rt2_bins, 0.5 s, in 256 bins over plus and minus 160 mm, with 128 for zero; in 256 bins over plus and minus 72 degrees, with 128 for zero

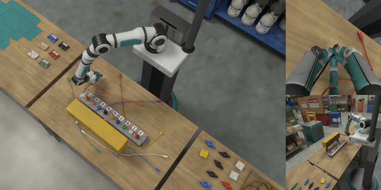R 339 -303 62, -69 6 -72, 30 93 -21, 9, tips 0 -12 147, 12 -4 147, 7 10 147, -7 12 148, -13 -5 148. Base. Camera 1022 525 1965, -37 -22 -90, -61 79 6

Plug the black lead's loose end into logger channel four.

0 128 128 134 128 128 128 255 128 135 127 120 130 129 123 122 128 133 122 129 135 129 129 128 128 128
